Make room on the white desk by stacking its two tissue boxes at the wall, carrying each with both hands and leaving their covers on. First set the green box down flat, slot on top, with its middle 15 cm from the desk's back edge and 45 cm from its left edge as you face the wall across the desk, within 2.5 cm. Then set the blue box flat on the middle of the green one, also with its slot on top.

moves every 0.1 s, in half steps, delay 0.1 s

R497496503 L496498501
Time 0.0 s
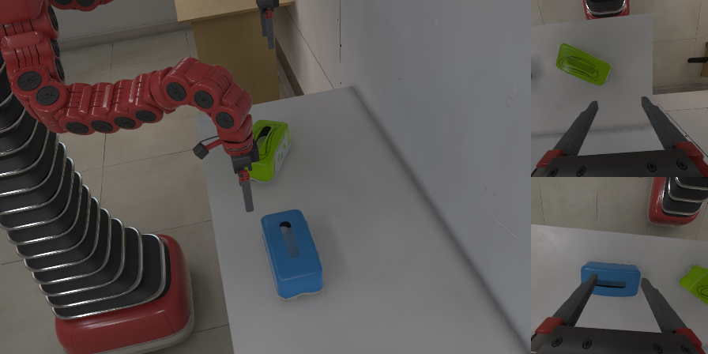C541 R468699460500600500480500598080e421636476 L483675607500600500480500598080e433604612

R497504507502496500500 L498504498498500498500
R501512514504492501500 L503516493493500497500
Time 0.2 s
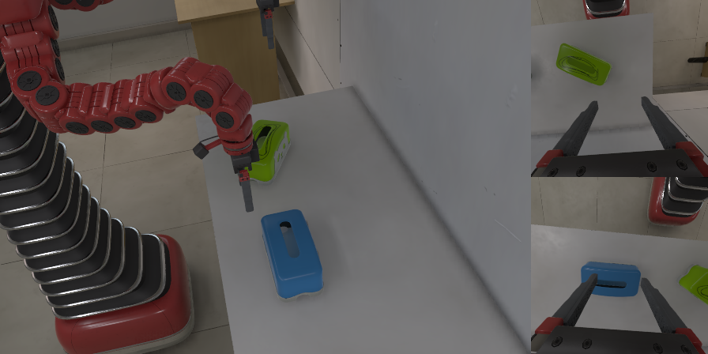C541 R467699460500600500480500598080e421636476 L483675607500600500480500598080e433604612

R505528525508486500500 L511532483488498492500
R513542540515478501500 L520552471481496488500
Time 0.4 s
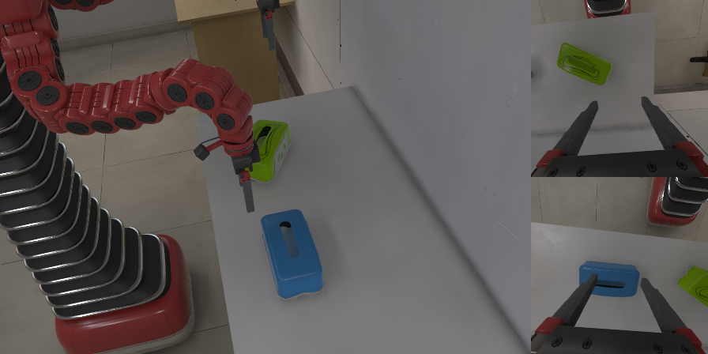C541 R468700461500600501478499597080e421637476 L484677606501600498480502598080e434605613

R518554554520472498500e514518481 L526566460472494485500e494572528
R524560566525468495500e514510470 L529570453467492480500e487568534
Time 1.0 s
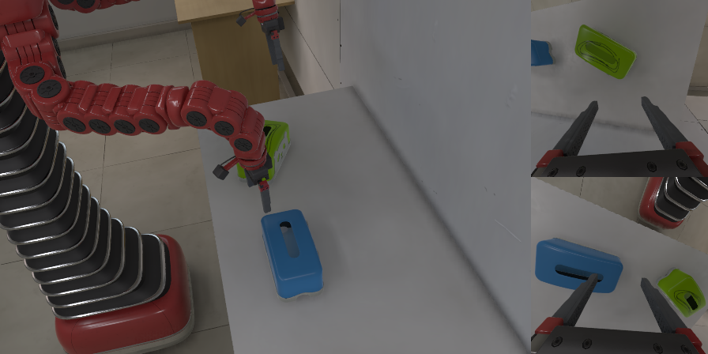C541 R474714476501598522455481587080e425640471 L490693595515595474476529593080e431622620

R545534568531484473500 L511538465459480482500e458614521
R548528563530486469500 L510528469461478482500e455610512
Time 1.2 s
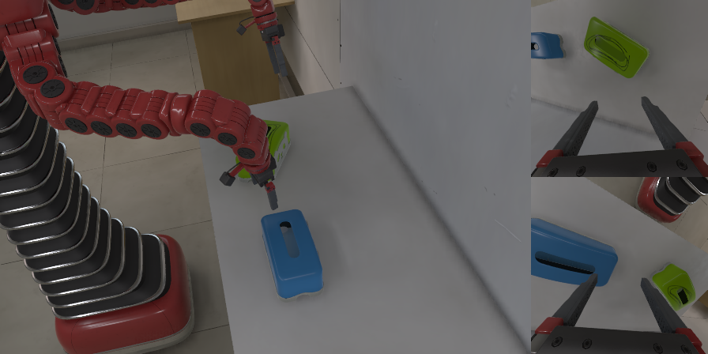C541 R478718482505595531449476583080e425643470 L492697592521591464473540587080e428631622

R547524557528490467500 L505522476462476484500
R547520549525492466500 L504518481462476486500
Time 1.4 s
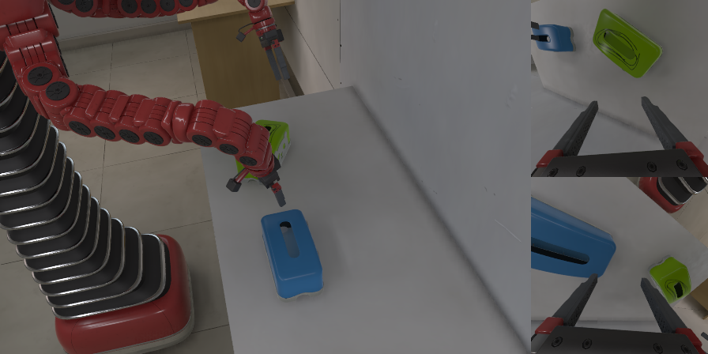C541 R482721487512591539444474579080e426648470 L493700589528586456470551581080e424640623

R548514541521496463500 L502514489462474486500
R548510535518498459500 L500512492463474488500
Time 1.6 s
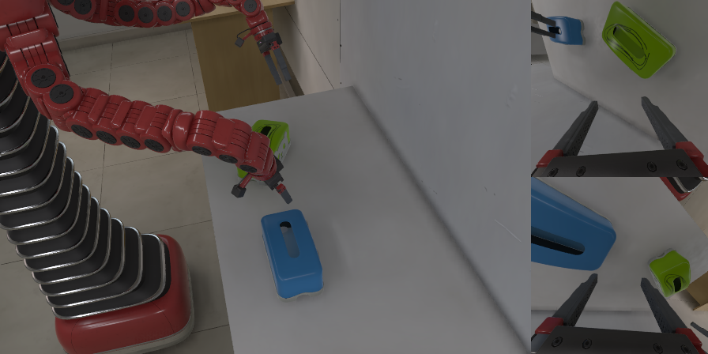C541 R486722491519587546440473575080e425653471 L493701588534579450466560572080e421649623

R544506525514498458500 L500506498463472488500
R539504520512500459500 L501502504465472489500
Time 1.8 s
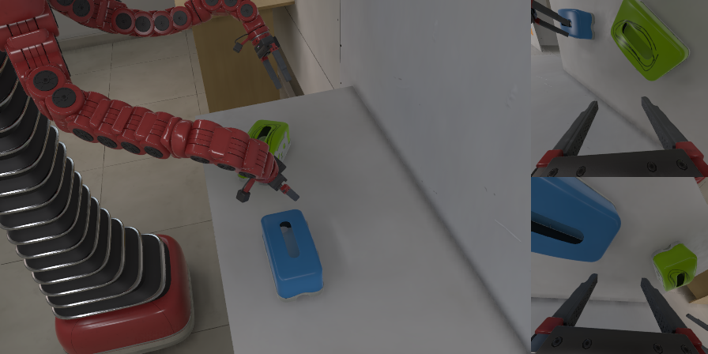C541 R490723493528582550436477574080e424658472 L493702587541573445464569563080e416656622

R534502513507500458500 L497500507465472491500
R528496508503502454500 L499498513465470491500
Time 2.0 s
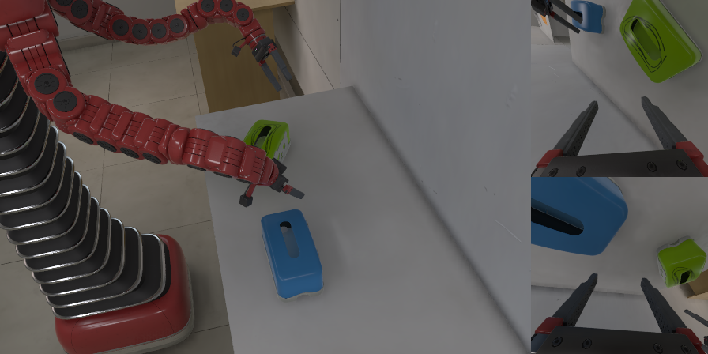C541 R493724495537576553434482572080e421663473 L493703587547566441461575553080e413663621

R518494506498500453500 L497496517465470491500
R509490506494500454500 L496498519466470493500
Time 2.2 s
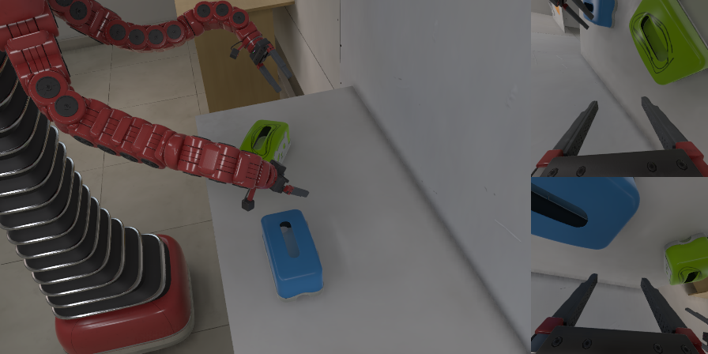C541 R496724495546571554432489572080e419668475 L493703588554559439459581542080e409668620

R501486506490498455500 L495496524466470495500
R492480510486496456500 L493498526468472495500
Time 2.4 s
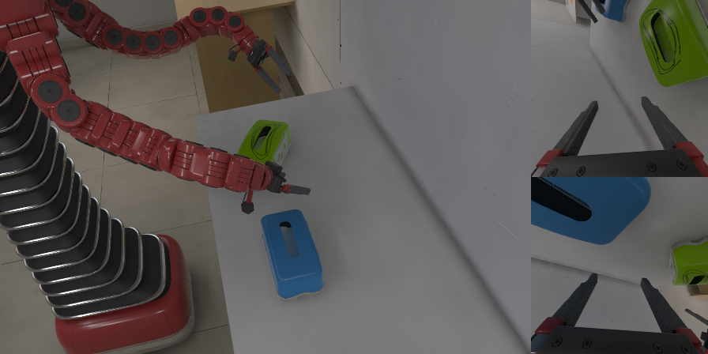C541 R497723496555565553431500572080e415674480 L493703590560551439457585530080e405672619

R483476518483492459500 L493498524471474496500
R473472528481490459500 L494496528472474496500
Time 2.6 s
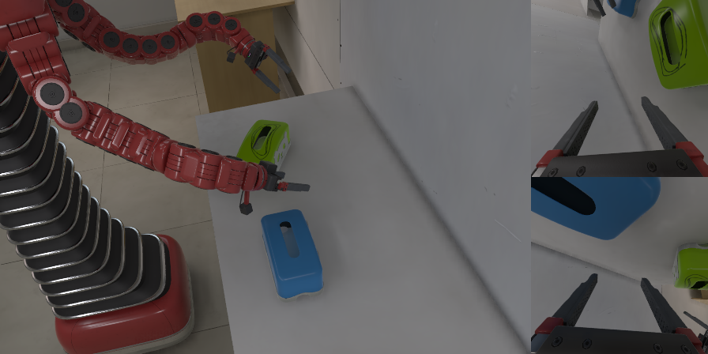C541 R496722496562560551431511571080e412679486 L493703592565545439456588518080e402676617

R468468540479486461500 L494496528473474498500
R459464550480484463500 L493498526475476497500
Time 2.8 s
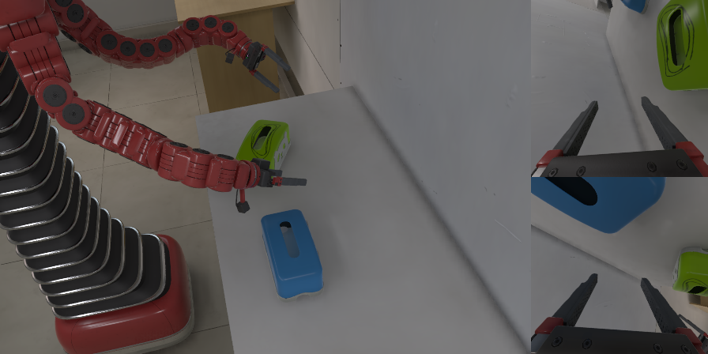C541 R494720499567555550430523568080e409683492 L492703594570540441456590508080e399678616

R456460561480480463500 L493498524475478497500
R452456572478478466500 L492498520477480497500
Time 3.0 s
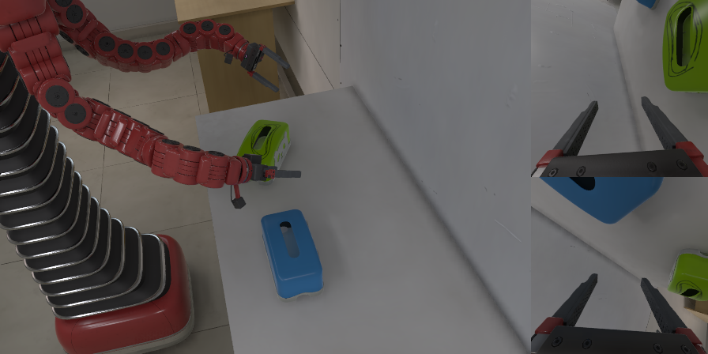C541 R491717502570551549431534563080e405685499 L492702597575535443457590499080e396681614

R447458579481476467500 L494498520479482498500
R446458583482476471500 L494496520481484498500
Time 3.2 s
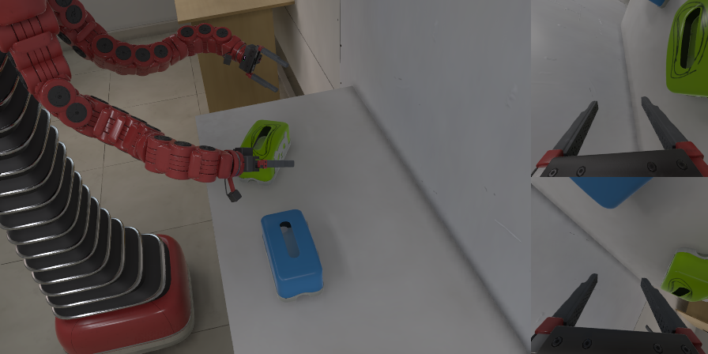C541 R487714508572548550431545557080e402687505 L492703598578531445457590490080e394683613

R451464576487480478500 L495498515485488499500
R460470564 L494500511492492500500
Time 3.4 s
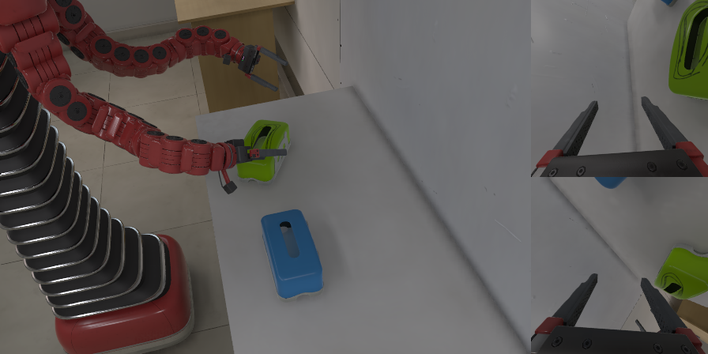C541 R482710515573545552432553550080e398688511 L491703600580528447458589484080e393684612

R473480545
L497498505
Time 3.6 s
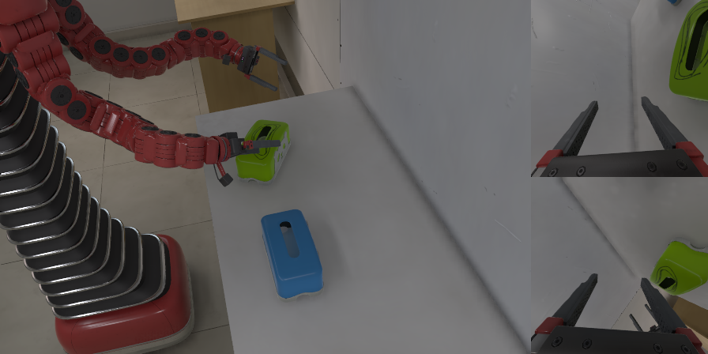C541 R479708520573543554432557547080e395689515 L491703601581527448459589481080e392685611

L498498502
R497496503
